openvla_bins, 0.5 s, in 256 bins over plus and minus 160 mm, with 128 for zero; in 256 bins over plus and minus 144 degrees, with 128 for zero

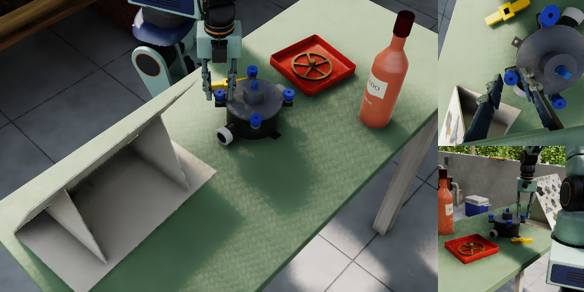R 1 -131 1270, 0 65 76, 100 -1 0, 36. Camera 992, 0 -64 -77

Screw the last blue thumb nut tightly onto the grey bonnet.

128 128 128 128 137 138 36
